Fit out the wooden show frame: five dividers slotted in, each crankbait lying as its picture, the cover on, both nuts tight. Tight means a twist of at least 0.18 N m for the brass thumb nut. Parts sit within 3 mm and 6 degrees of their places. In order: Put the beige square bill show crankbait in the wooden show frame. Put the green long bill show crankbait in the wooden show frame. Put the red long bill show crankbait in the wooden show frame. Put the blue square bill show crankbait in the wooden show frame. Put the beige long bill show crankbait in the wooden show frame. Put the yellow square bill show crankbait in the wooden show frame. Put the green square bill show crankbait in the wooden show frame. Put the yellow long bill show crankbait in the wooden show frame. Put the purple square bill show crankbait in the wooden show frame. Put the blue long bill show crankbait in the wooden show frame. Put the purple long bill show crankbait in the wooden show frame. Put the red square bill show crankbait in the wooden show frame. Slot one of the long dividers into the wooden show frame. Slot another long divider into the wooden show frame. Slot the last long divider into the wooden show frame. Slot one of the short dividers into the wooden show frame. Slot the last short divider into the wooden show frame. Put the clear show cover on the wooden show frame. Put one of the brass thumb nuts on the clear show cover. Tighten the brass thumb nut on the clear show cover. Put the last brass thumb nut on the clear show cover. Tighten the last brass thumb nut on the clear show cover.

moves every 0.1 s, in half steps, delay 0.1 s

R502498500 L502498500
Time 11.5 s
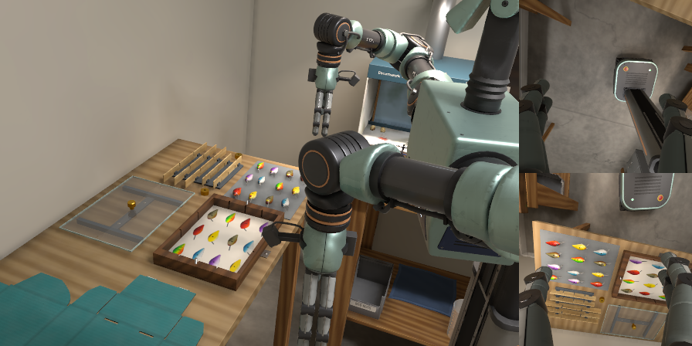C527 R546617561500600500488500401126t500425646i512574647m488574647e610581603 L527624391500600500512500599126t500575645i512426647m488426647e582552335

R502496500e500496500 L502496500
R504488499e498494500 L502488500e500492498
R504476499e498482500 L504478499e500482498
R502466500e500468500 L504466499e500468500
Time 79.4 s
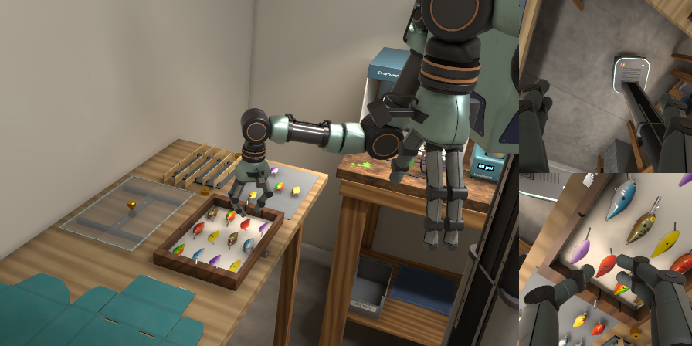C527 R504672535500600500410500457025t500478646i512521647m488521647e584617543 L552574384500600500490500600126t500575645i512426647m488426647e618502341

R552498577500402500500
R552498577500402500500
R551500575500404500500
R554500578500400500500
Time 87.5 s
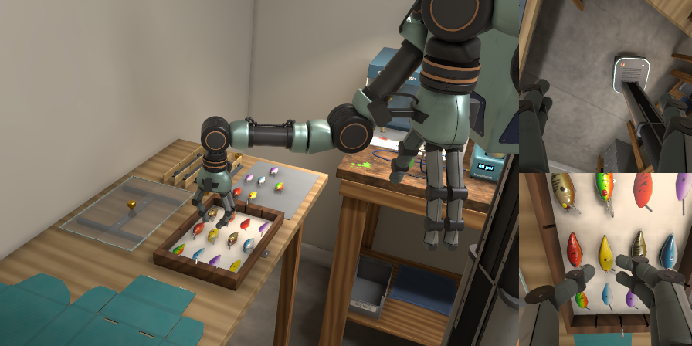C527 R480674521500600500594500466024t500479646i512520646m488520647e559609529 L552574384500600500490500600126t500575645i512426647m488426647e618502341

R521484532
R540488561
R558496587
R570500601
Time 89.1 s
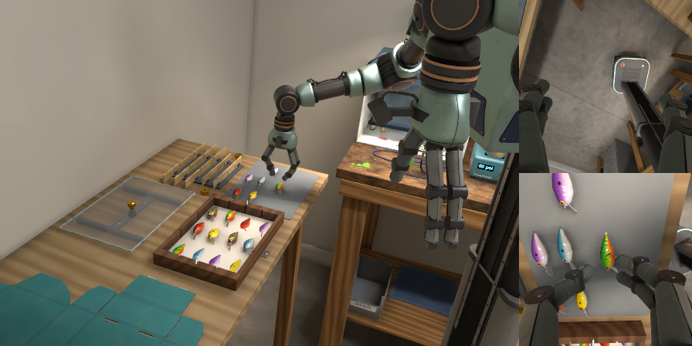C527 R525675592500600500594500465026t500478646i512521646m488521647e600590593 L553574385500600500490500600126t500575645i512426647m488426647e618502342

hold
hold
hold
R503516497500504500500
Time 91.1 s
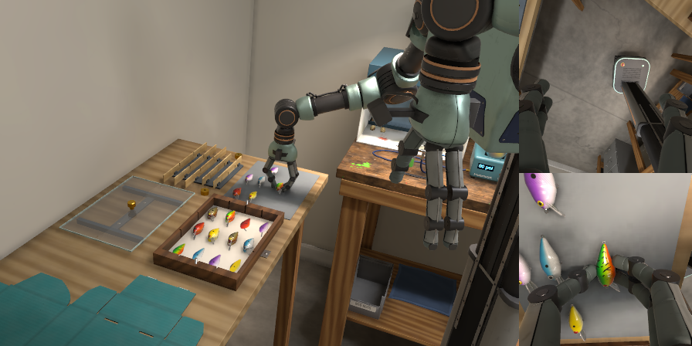C527 R525685592500600501593500462017t500482645i512515646m488517647e599597587 L553574385500600500490500600126t500575645i512426647m488426647e618502342

hold
R502478500t500513495m500488496
R502452502
R502426502
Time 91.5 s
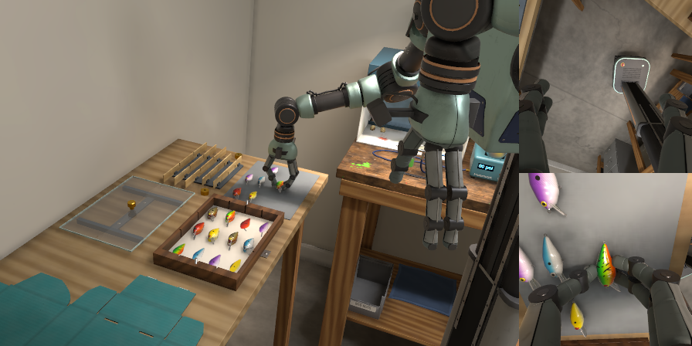C527 R525682592500600501593500462016t500483645i512515646m488517647e599596588 L552574385500600500490500600126t500575645i512426647m488426647e618502342

R502412502
R502424500
R502448498498502500500
R502474500
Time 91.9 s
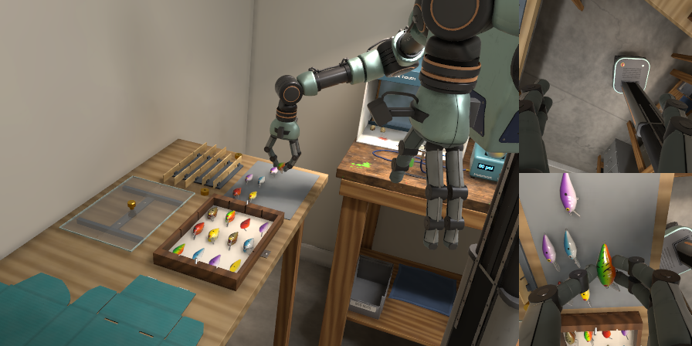C527 R525666592500600501593500462016t500483645i512515646m488517647e600581599 L553574385500600500490500600126t500575645i512426647m488426647e618502342

R502490500
hold
hold
B501501500
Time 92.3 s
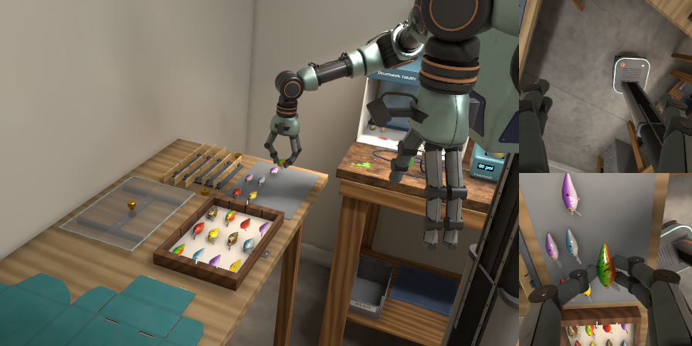C527 R525664592500600500592500462016t500483645i512515646m488517647e599577602 L552574385500600500490500600126t500575645i512426647m488426647e618502342

B506507500
B516519500
B526530500
B532537499
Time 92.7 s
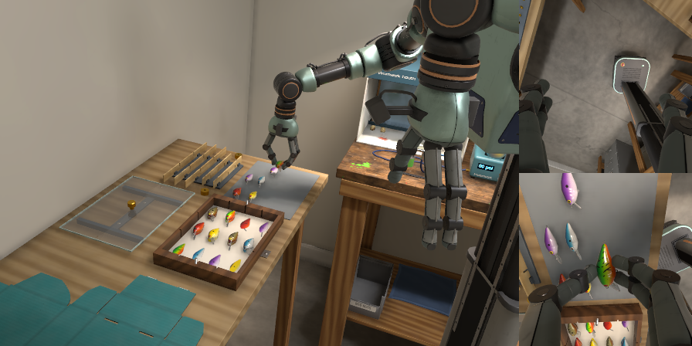C527 R523664588499600499592500462016t500483645i512515646m488517647e597577598 L550573382500600499490501600126t500575645i512426647m488426647e615502338

B532538499
B527532500
B518521500
B507508500
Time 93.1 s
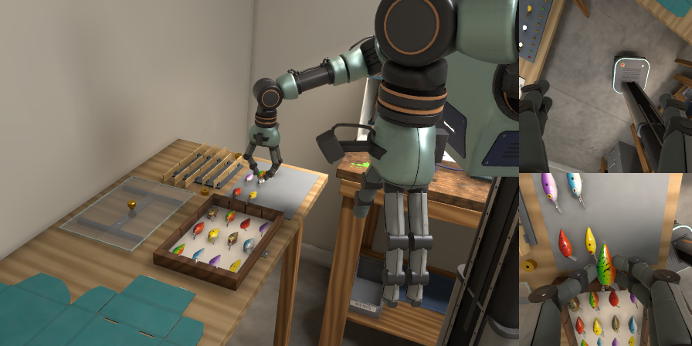C527 R509663568500600501592500462016t500483645i512515646m488517647e585577581 L535575360501600501490499600126t500575645i512426647m488426647e604502321

hold
hold
hold
hold
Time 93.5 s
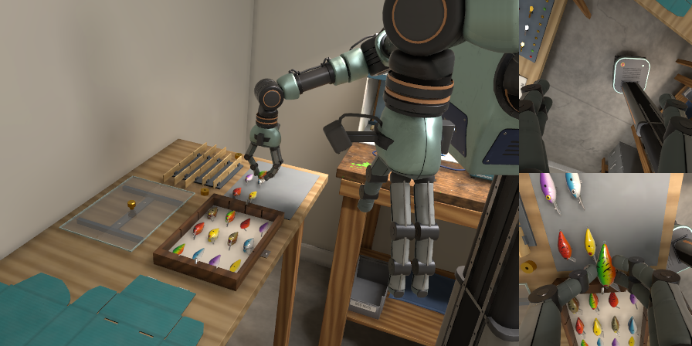C527 R511664571500600500592500461016t500483645i512515646m488517647e584576580 L538573364500600499490501600126t500575645i512426647m488426647e603502319

hold
hold
hold
hold
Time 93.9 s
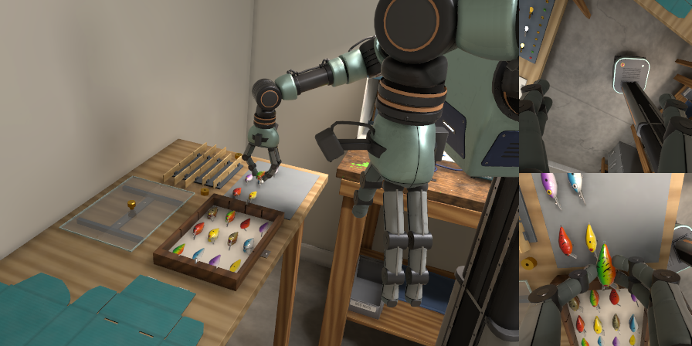C527 R509664569500600500592500462016t500483645i512515646m488517647e584577579 L536575361500600500490500600126t500575645i512426647m488426647e602502319

hold
R491502486
R470504457
R447506426
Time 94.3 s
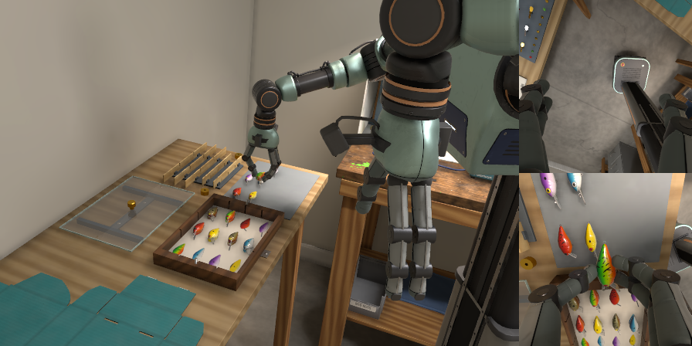C527 R508664567500600500592500461016t500483645i512515646m488517647e583579578 L537574363500600500490500600126t500575645i512426647m488426647e602502319

R431508403500498500500
R424512390
R424512388
R422512386500498500500
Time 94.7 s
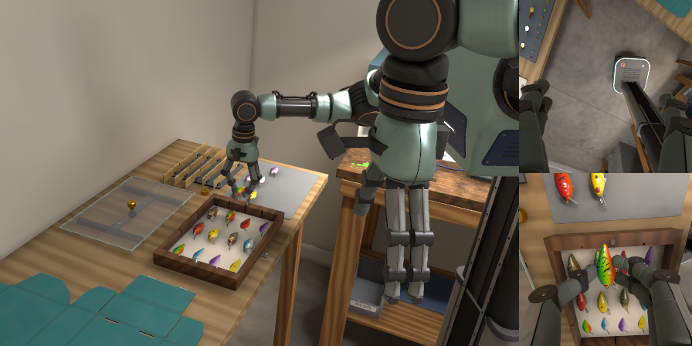C527 R493667546500600499593500462016t500483645i512515646m488517647e575602557 L536574362500600500490500600126t500575645i512426647m488426647e602502319

R422512388 L504498501
R422512390500498502500
R424512390
R428514397
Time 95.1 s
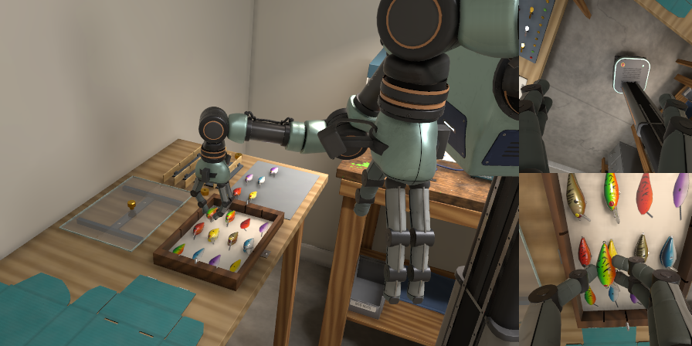C527 R476670521500600499593500464016t500483645i512515646m488517647e558613529 L537574362500600500490500600126t500575645i512426647m488426647e602502319

R437518408500498500500
R460528441
R482534473
R498522498500500502500
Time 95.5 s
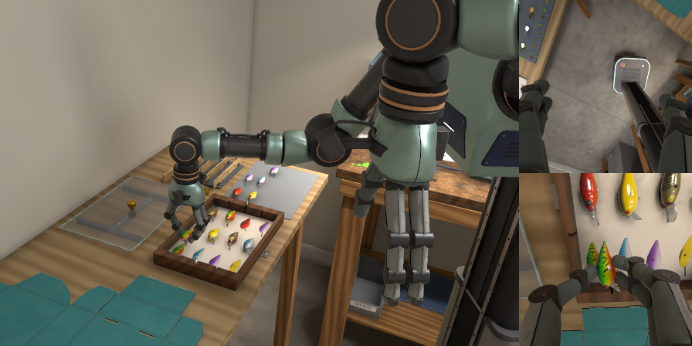C527 R465675504501600500594499465016t500483645i512515646m488517647e544609510 L536574362500600500490500600126t500575645i512426647m488426647e602502319

R503506503
hold
hold
R500516498
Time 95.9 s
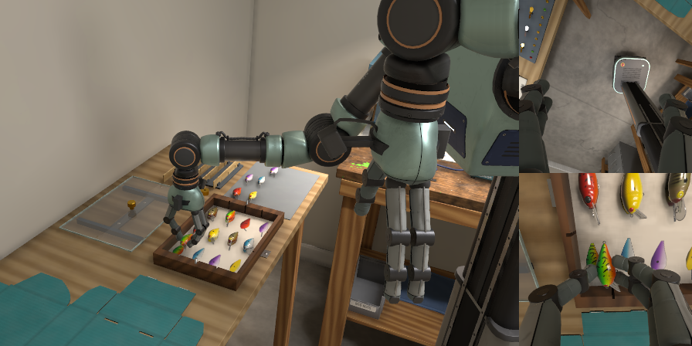C527 R465677504500600500594500465016t500483645i512515646m488517647e544609510 L537574362500600500490500600126t500575645i512426647m488426647e602502319

R497534497
R499530496
R500516500t500510497i500493498m500491497
R502506502t500503499i500498499m500497499
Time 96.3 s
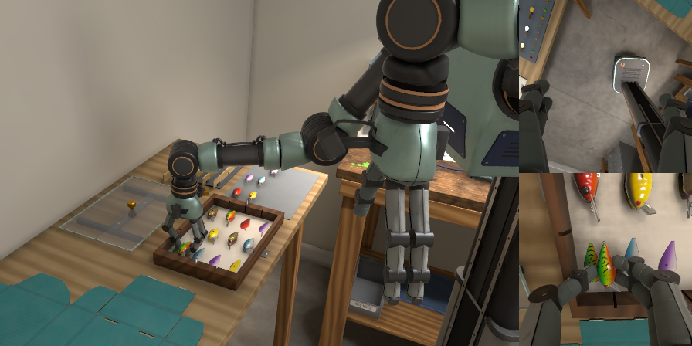C527 R464683503500600500594500465016t500483645i512515646m488517647e542608509 L536574362500600500490500600126t500575645i512426647m488426647e602502319

Rt500499500i500501500m500501500
Rt500498500i500502500m500502500
Rt500497500i500503500m500503500
hold
